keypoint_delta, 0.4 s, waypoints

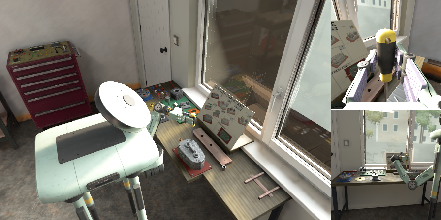R 130 945 1148, 86 3 -52, -52 0 -86, 32. Base. Camera 1209, -3 60 80, 100 4 0

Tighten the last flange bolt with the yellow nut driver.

R497453488490500485523501536 B500500500
